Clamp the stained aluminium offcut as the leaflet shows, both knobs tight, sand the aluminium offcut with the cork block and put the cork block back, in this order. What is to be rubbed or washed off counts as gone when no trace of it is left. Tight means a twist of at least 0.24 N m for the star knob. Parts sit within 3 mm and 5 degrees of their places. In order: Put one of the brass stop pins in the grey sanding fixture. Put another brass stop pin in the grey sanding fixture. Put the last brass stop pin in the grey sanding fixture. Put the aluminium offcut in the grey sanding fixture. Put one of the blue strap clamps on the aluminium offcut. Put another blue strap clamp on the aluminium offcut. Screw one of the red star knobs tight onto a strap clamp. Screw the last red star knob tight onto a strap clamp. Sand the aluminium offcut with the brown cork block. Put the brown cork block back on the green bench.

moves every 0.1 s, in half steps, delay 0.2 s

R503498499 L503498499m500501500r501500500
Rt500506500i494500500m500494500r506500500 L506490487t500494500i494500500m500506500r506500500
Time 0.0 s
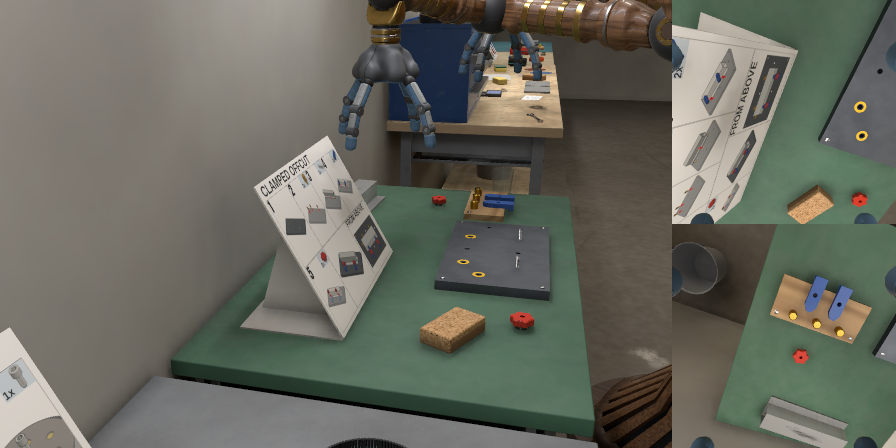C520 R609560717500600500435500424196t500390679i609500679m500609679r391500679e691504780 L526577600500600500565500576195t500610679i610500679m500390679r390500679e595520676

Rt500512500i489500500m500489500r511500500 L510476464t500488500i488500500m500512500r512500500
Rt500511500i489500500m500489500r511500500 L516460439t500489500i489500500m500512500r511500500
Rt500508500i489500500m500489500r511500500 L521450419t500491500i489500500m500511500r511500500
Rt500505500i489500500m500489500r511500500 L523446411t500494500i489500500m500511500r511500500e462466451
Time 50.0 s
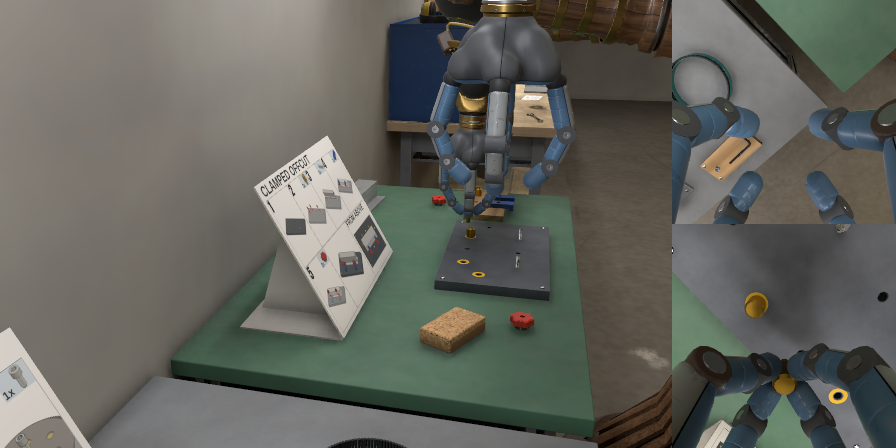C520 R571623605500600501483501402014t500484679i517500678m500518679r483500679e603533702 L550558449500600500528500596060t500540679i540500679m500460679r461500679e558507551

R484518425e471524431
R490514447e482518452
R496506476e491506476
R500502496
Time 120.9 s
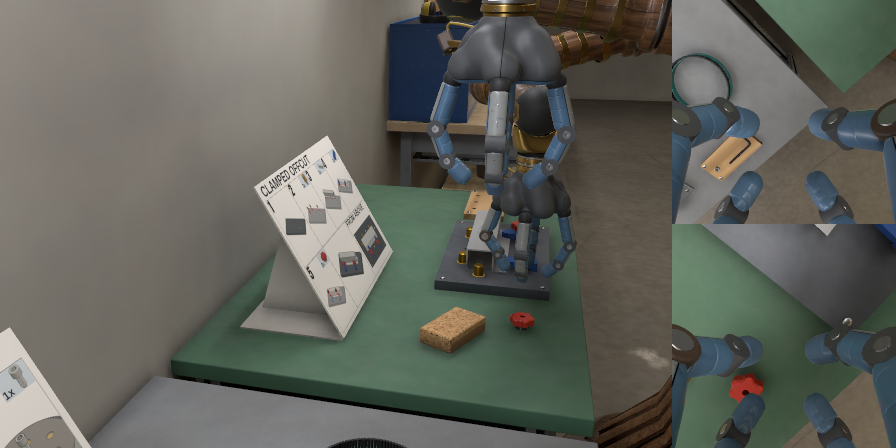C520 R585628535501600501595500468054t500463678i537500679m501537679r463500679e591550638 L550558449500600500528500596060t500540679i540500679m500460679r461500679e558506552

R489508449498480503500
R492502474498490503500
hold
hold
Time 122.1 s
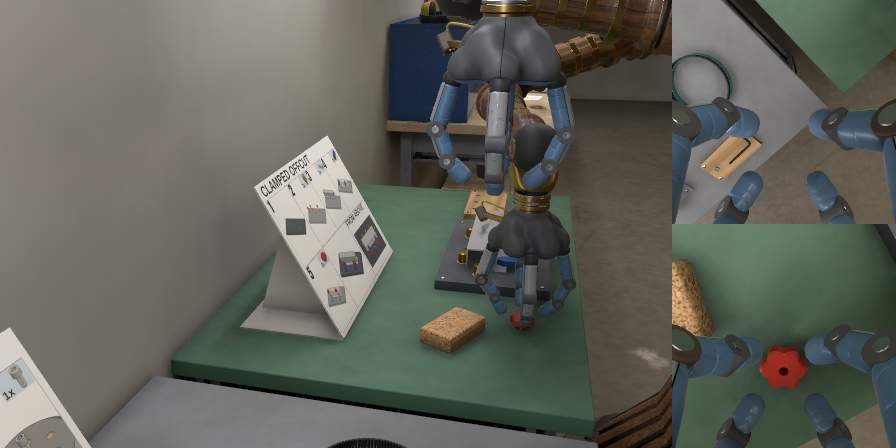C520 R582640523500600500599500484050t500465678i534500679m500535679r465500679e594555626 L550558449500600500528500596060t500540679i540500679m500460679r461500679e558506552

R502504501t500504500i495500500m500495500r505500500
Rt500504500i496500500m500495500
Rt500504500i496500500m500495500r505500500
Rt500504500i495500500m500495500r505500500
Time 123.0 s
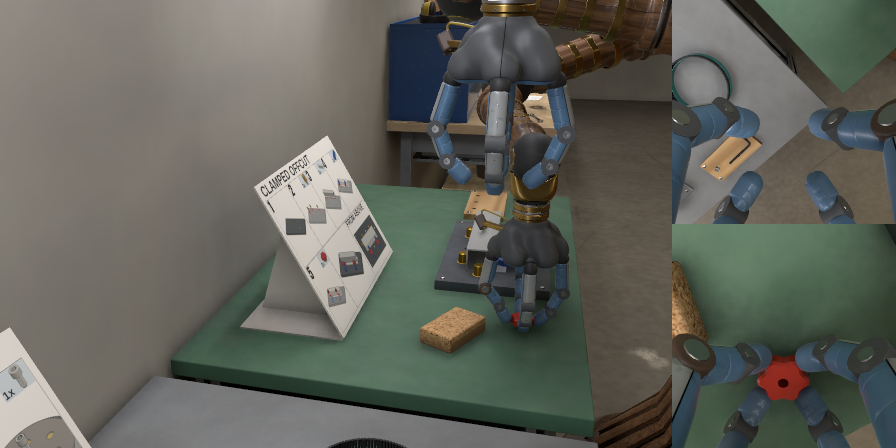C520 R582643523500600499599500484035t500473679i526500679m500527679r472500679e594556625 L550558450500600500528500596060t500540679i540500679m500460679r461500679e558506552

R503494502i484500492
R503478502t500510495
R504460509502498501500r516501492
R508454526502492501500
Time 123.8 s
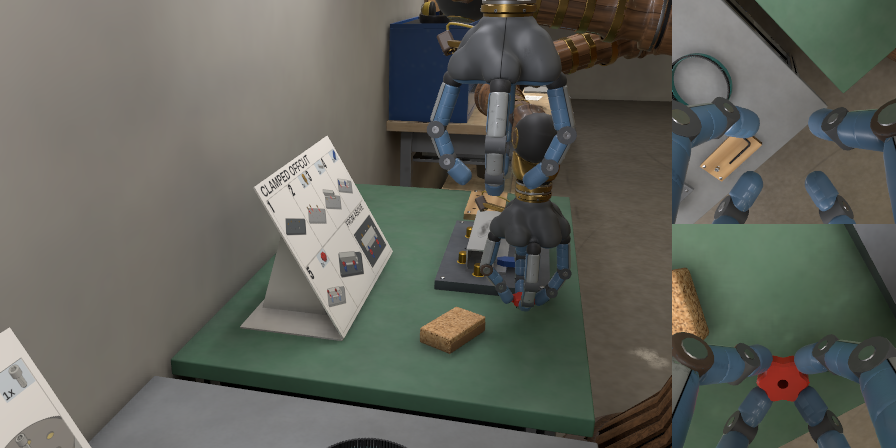C520 R584632532499600500600501494032t500474678i525500678m500525678r473499678e591551636 L550558449500600500528500596060t500540679i540500679m500460679r461500679e558506552

R521474604501468498500
R521474604501468498500e502482597
R521474604503470499500e507478597
R521474604503470499500e511478593
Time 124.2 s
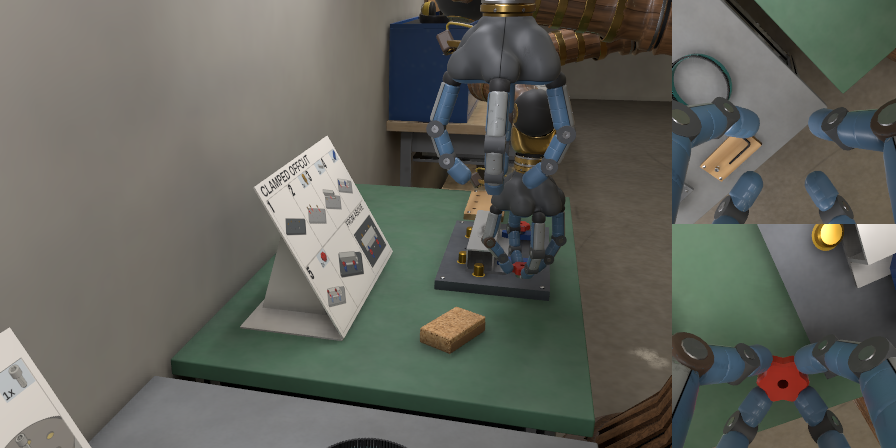C520 R588627552499600499599501514032t500474678i525500678m500525678r473499678e591546658 L550558450500600500528500596060t500540679i540500679m500460679r461500679e558506552

R521476601502470497500e516478594
R516480582502476497500
R513486557501482498500
R509492528
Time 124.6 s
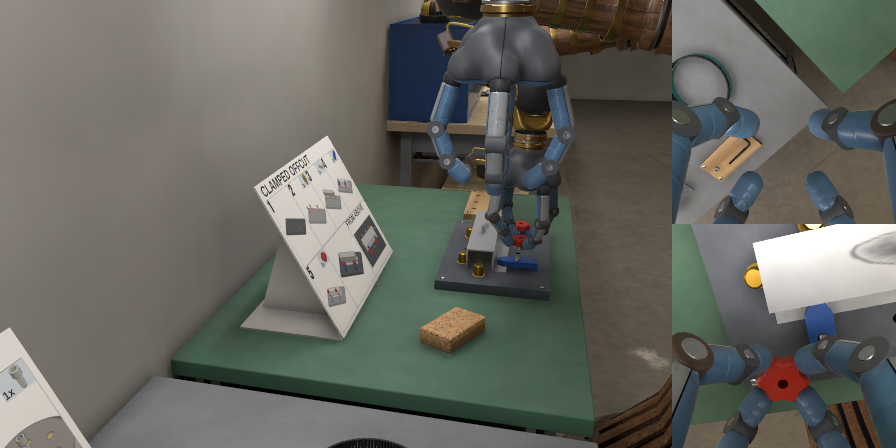C520 R593621575499600499593501537032t500474678i525500678m500525678r473499678e594542679 L550558450500600500528500596060t500540679i540500679m500460679r461500679e558506551

R504496509
hold
hold
R502516504
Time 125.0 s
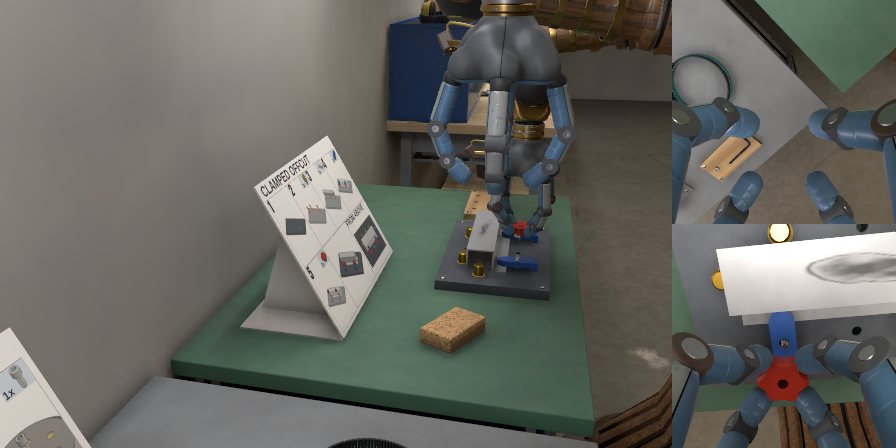C520 R593620578500600500591500541032t500474678i525500678m500525678r473499678e595541682 L550558449500600500528500596060t500540679i540500679m500460679r461500679e558506551

R502534504i484499491m499484492r516502492
R502540504
R502534504
R501524503
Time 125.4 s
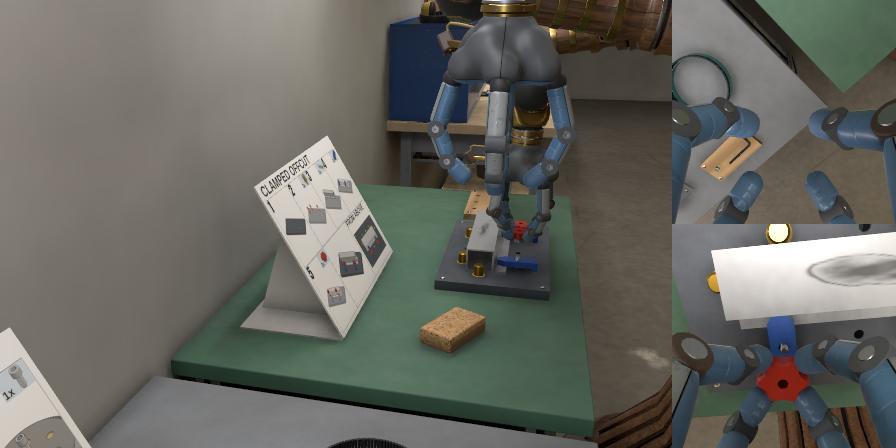C520 R593625579500600500591500541032t500474678i525500678m500525678r473499678e596545682 L550558450500600500528500596060t500540679i540500679m500460679r461500679e558506551

R502516501
R503510502500498500500
R503508502
R502510501
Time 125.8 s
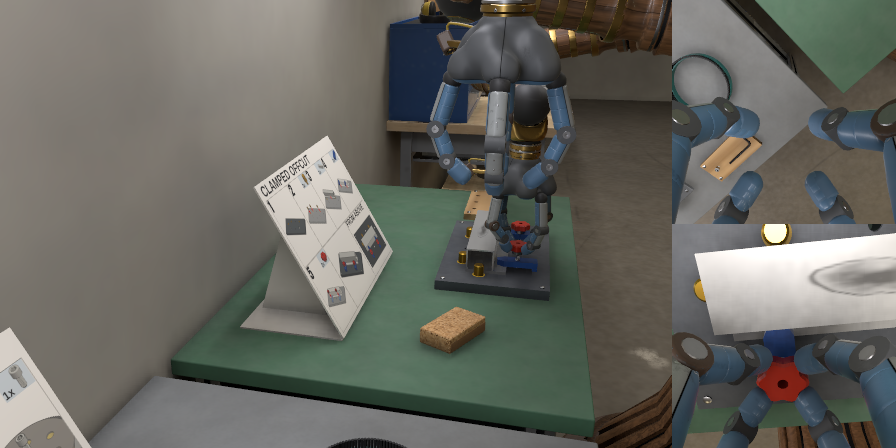C520 R593631579500600500591500541032t500474678i525500678m500525678r473499678e596547682 L550558449500600500528500596060t500540679i540500679m500460679r461500679e558506551

R502510501
hold
hold
R505502503t500505498i492499497m499492497r508501497
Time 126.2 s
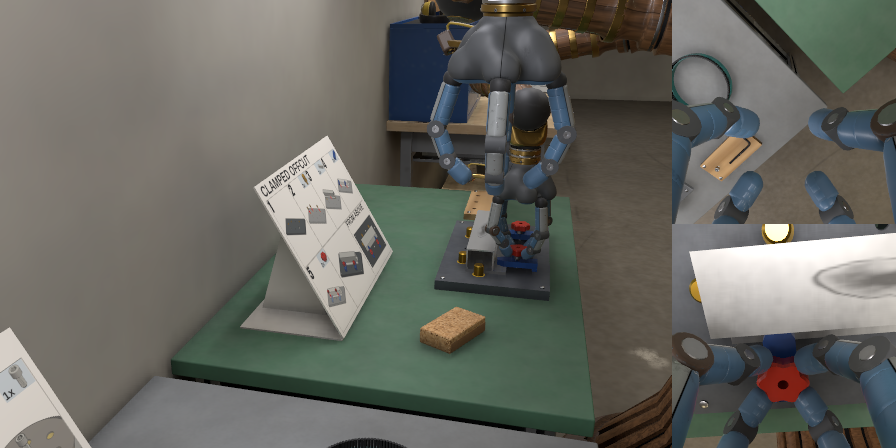C520 R593632579500600500591500542032t500474678i525500678m500525678r473500678e597548682 L550558450500600500528500596060t500540679i540500679m500460679r461500679e558506551

R510500503t500501500i499500500m500499500r501500500
R511500504t500499500i501500500m500501500r499500500
R513498506t500499500i501501500m500502500r499501500e500496500
R515498507t500499499i502501499m500503500r498501499e499494497
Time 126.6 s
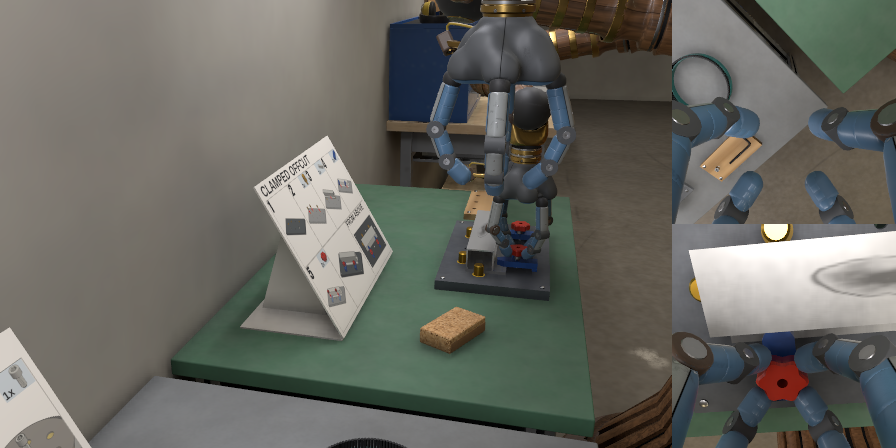C520 R594632579500600500591500541035t500471679i527499678m500526678r472498679e597548682 L550558449500600500528500596060t500540679i540500679m500460679r461500679e558506551

R516498505t500500499i503500500m500504500r498501500
R523500505t500494498i510500500m500510500r491501499
R527502505t500492498i512500500m500512500r489501500
R518502516t500493498i510500501r491501501
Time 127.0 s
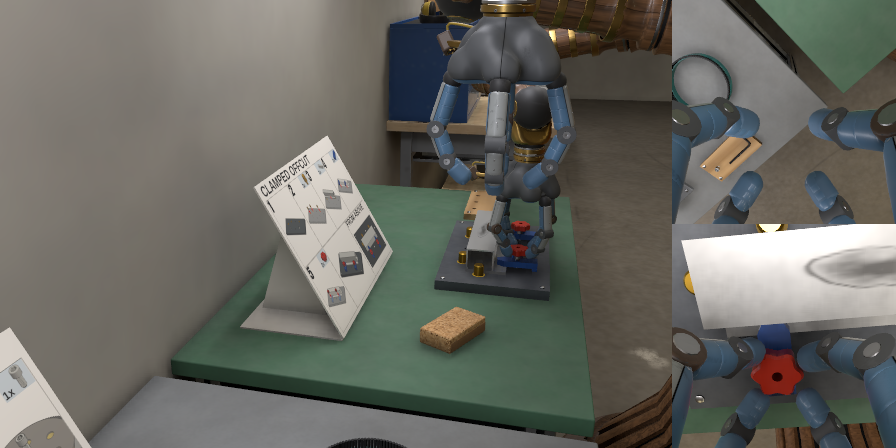C520 R596632580500600500591500541048t500463680i530500678m500530678r468499678e597547683 L550558450500600500528500596060t500540679i540500679m500460679r461500679e558506551

R505502526
R503500534
R508500537t500504499r499500500
R520500533t500506499i501500500
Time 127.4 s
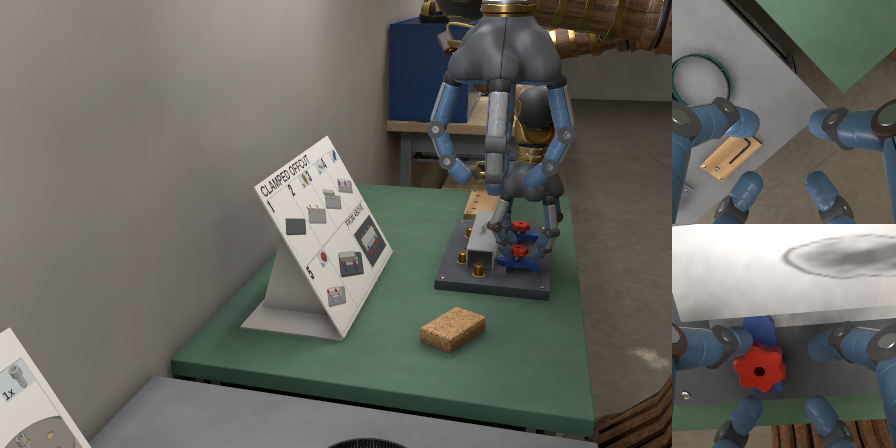C520 R598632585500600500591500542068t500452679i540500679m500540678r460500679e598547687 L550558449500600500528500596060t500540679i540500679m500460679r461500679e558506551

R531500526t500507499
R540498510t500508499
R543498495t500508499
R540498480
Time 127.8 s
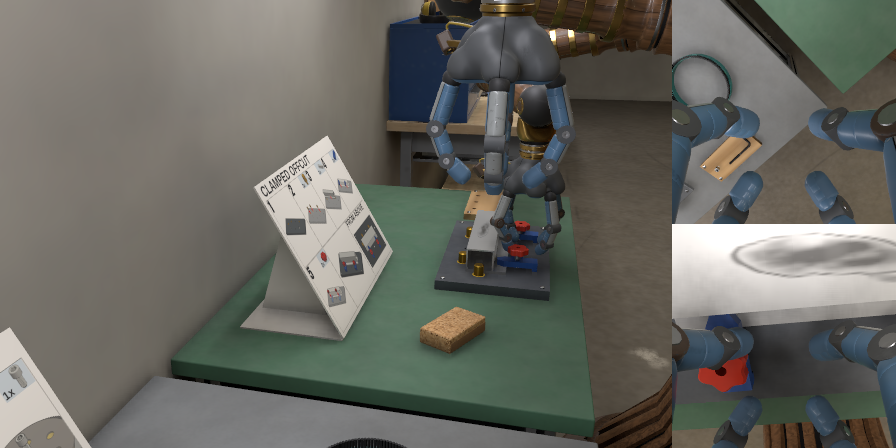C520 R602632589500600500591500541065t500456679i541500679m500540678r459500679e601548692 L550558450500600500528500596060t500540679i540500679m500460679r461500679e558506551

R532500466t500501500
R518500462t500497501
R507500462t500494502e484498460
R494502464t500492503
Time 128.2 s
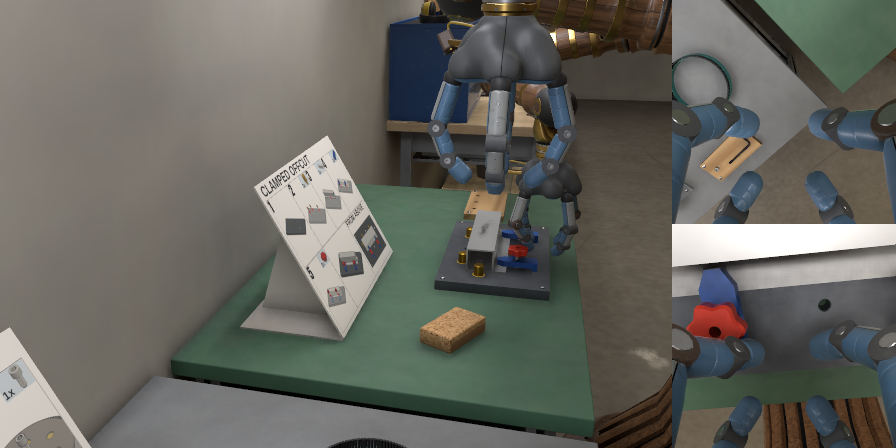C520 R609632584500600500591500541055t500466676i541500679m500540678r459500679e599550686 L550558449500600500528500596060t500540679i540500679m500460679r461500679e558506551

R482502468t500491503
R470500480t500490503
R463500496t500491503
R465498512t500493502
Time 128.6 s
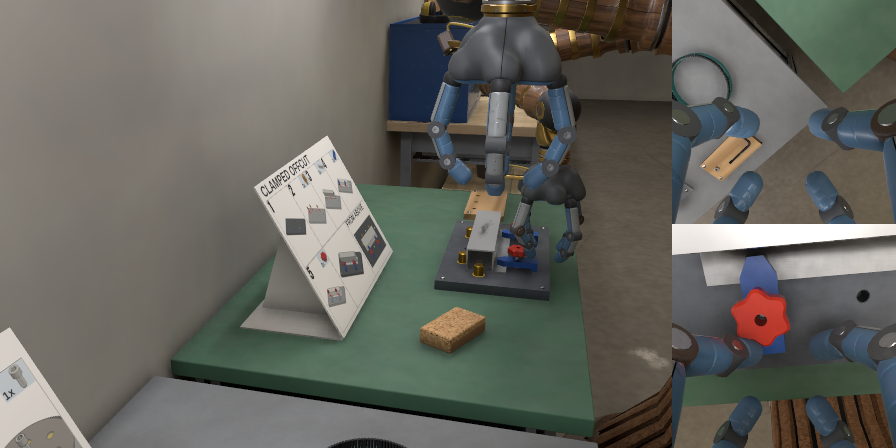C520 R605633577500600500591500542060t500460678i541500679m500540678r459500679e596549679 L550558449500600500528500596060t500540679i540500679m500460679r461500679e558506551

R470498522
R480498530
R487500534t500502500
R495500535t500504499
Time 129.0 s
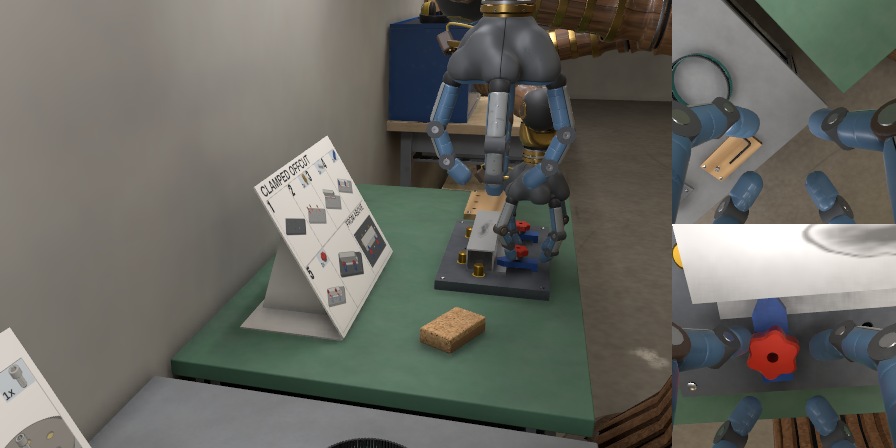C520 R598633580500600500591500542069t500452680i541500679m500540678r459500679e597548683 L550558449500600500528500596060t500540679i540500679m500460679r461500679e558506552

R504498535t500506499
R518498532t500507498
R530498528t500508498
R538500514t500508498
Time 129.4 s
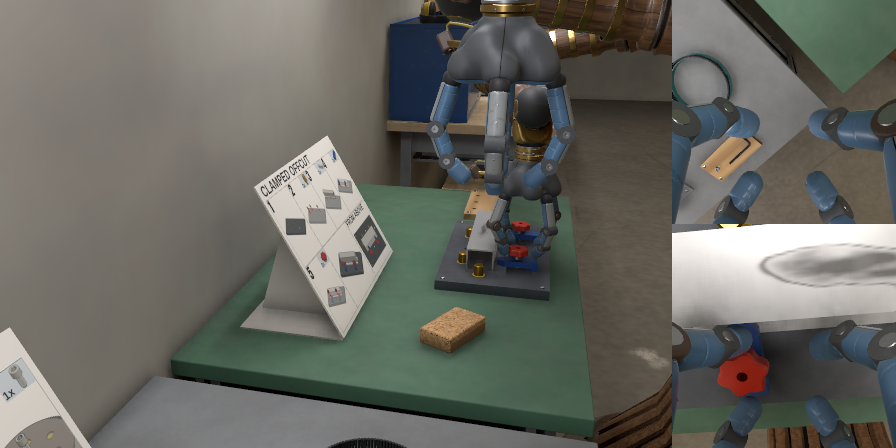C520 R599633588500600500591500541067t500454680i541500679m500540678r459500679e600548690 L550558450500600500528500596060t500540679i540500679m500460679r461500679e558506551

R543500498t500508498
R540498480t500506498
R531498467e486500466
R520500463t500497501e484500460
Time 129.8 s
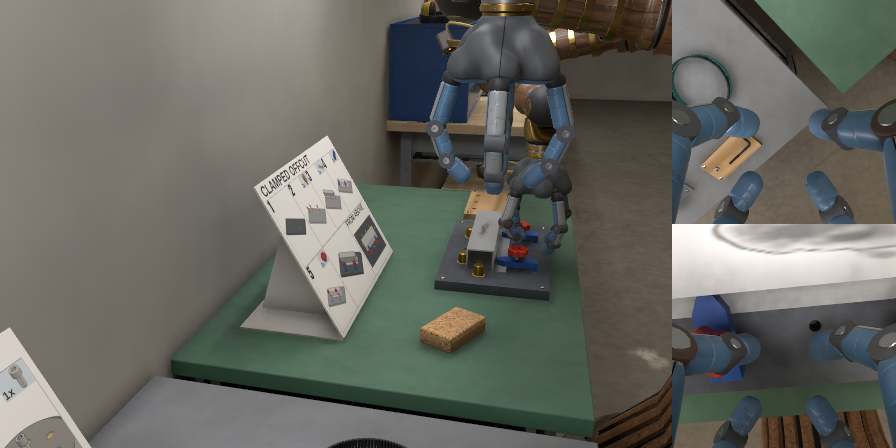C520 R606633588500600500591500541056t500464677i541500679m500540678r459500679e600549691 L550558450500600500528500596060t500540679i540500679m500460679r461500679e558506551

R509500461t500495502
R495500462t500493503
R483500466t500491503
R471502478500500500500t500490503
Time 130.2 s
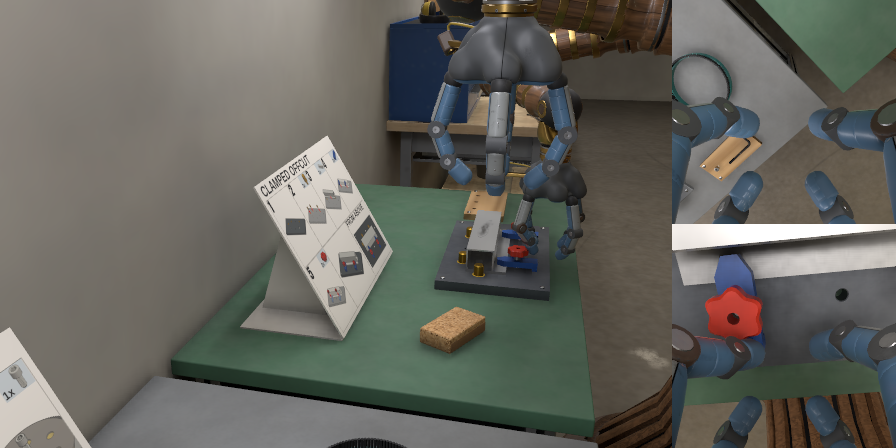C520 R608633580500600500591500541055t500466677i541500679m500540678r459500679e597550682 L550558449500600500528500596060t500540679i540500679m500460679r461500679e558506551

R463500492t500490503
R463500508t500492502
R469500521
R478498529
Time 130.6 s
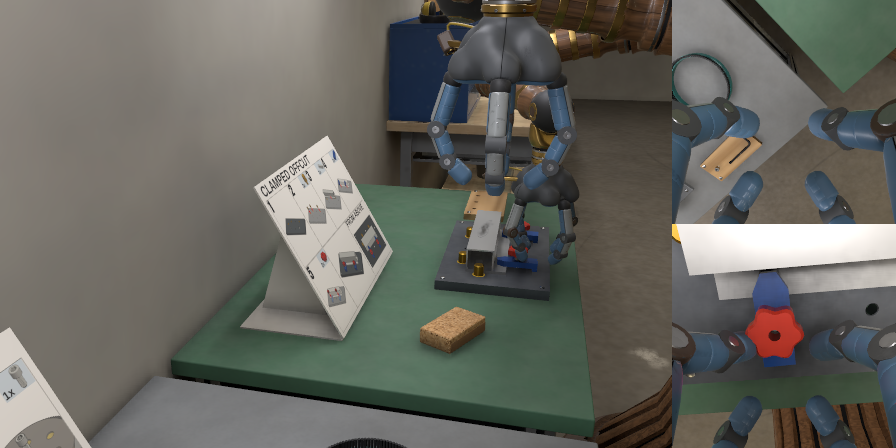C520 R601633577500600500591499542065t500455680i541500679m500540678r459500679e596549680 L550558449500600500528500596060t500540679i540500679m500460679r461500679e558506551

R484498530t500502500
R493498519t500504499
Rt500505499
Rt500506498
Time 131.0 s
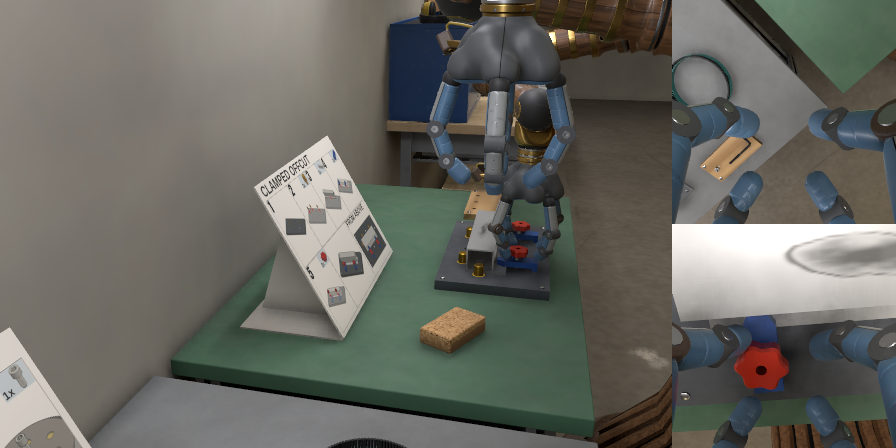C520 R597633582500600500591500542069t500452681i541500679m500540678r459500679e598548685 L550558450500600500528500596060t500540679i540500679m500460679r461500679e558506551

Rt500507498
R504498505t500508498
R505498519t500508498
R507498530t500509497
